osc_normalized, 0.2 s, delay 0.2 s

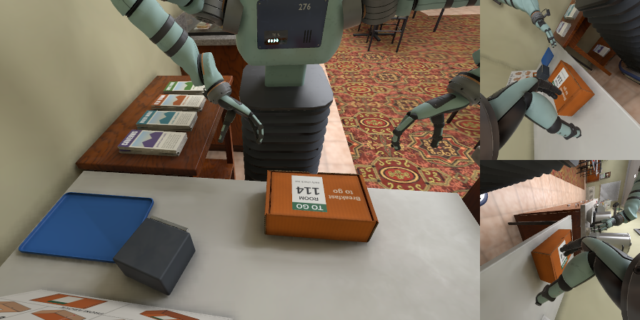R 360 -135 928, 59 -2 -81, -3 100 -5, 81, tips 13 -11 103, 18 89 104, 4 90 105. L 427 259 967, 21 -1 -98, -5 100 -2, 70, tips 13 2 104, 17 -80 106, 4 -80 105. Base. Camera 894 -72 1324, -75 -9 -66, -7 100 -6

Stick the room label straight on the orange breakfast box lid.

done
